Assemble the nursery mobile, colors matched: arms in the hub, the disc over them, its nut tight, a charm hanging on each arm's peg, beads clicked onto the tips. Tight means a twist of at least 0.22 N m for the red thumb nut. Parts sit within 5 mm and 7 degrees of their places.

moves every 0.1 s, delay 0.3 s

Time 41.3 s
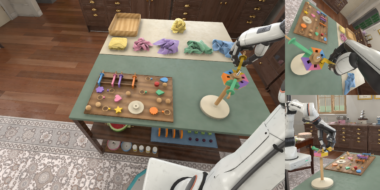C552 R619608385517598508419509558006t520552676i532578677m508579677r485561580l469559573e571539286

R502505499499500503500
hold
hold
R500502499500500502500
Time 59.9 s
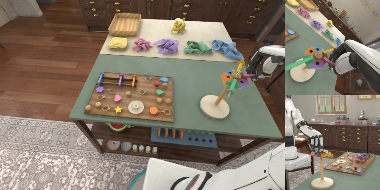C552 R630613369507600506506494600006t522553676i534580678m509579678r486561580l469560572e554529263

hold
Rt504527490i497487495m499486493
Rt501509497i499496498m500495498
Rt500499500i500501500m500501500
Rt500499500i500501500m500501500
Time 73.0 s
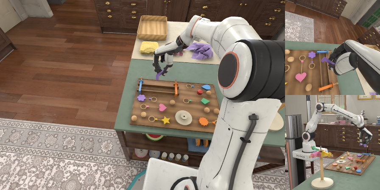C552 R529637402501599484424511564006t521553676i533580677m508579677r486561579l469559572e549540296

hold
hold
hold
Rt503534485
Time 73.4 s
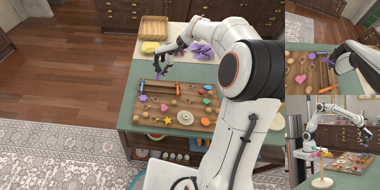C552 R529637402501599484424511564006t521553676i533580677m508579677r486561579l469559572e548540297

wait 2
R514498494499504499500
R528495489498508498500
R541492484497512497500
R548492481496514496500
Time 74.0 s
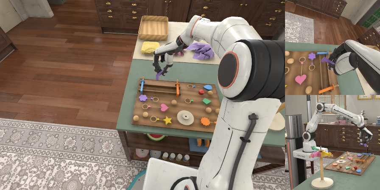C552 R529637402501599484425511565006t521553676i533580677m508579677r486561579l469559572e548540297

R552491479496515496500
R552490478496516495500
R551490477496516495500
R551490477496515494500
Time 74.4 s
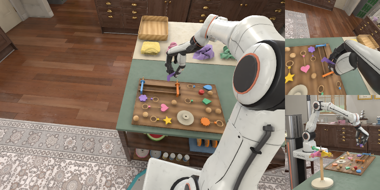C552 R545634396501598480436516575006t521553676i533580677m508579677r486561579l469559572e550537290

R551490476496515494500
R550489475497516494500
R550487475498516494500
R549487476498516494500
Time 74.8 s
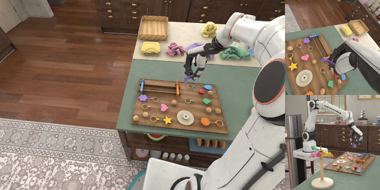C552 R570628385502597474460524588006t521553676i533580677m508579677r486561579l469559572e553533281

R550487475498517494500
R550486475499517494500
R550484476499516493500
R549484477499516493500
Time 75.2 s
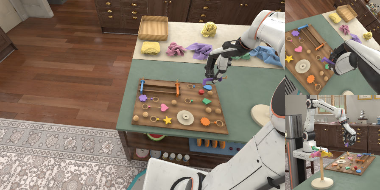C552 R591623374501596471485529595006t521553676i533580677m508579677r486561579l469559572e553531273

R549484478500517494500
R550484479501517494500
R551484479501518494500
R550484480501517494500
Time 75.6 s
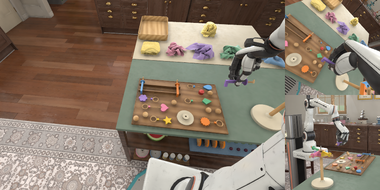C552 R610617365501596471509529595006t521553676i533580677m508579677r486561579l469559572e553530267

R551484480501517494500
R552485480501518494500
R551486481500518494500
R552486482501518494500
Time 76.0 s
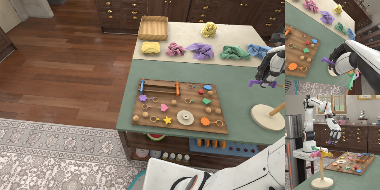C552 R634608354500596473539524589006t521553676i533580677m508579677r486561579l469559572e554530265

R552487483501518494500t502534485
R553488483501518494500
R554490484501518494500
R554493484501518494500
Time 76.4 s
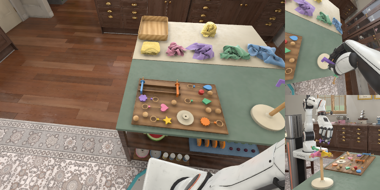C552 R657602346500597475563519575006t521553676i533580677m508579677r486561579l469559572e559531267

R549499486501516495500
R542504488501514495500
R529508492500510496500
R518510495500506496500
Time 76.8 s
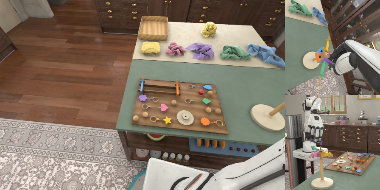C552 R680598339499597477582513555006t521553676i533580677m508579677r486561579l469559572e569534271

R508507498
hold
hold
hold
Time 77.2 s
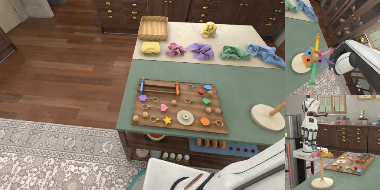C552 R691601335500598478589510544006t521553676i533580677m508579677r486561579l469559572e576537274

hold
hold
R498501499
R497501500
R497500500
